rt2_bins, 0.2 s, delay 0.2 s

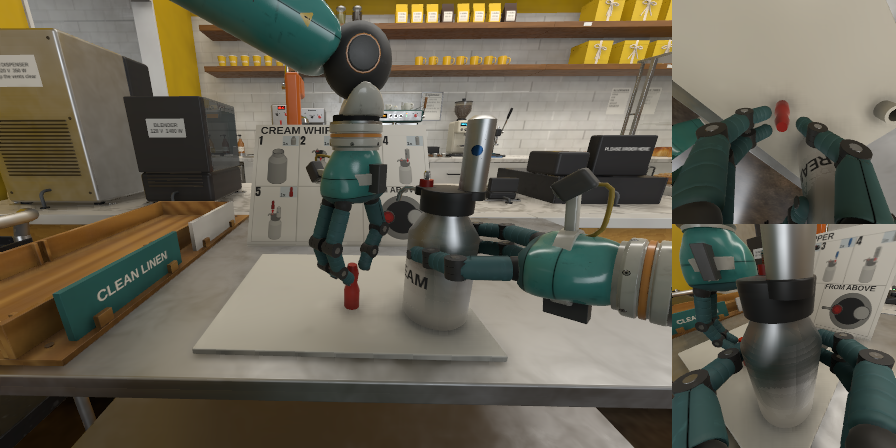R 522 47 103, 46 87 -15, 88 -47 0, 72, tips 0 -47 145, 12 41 146, -12 42 146. L 491 154 69, 1 0 -100, 92 -39 1, 26, tips 0 22 145, 12 -22 146, -12 -21 147. Base. Head 25 17. Camera 192 39 223, 87 40 -29, 42 -91 0

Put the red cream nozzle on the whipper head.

0 128 128 128 128 128 128 139 128 128 128 128 128 128 128 128 128 128 128 128 128 128 128 228 128 126 128 128 129 128 128 130 128 128 128 128 128 128
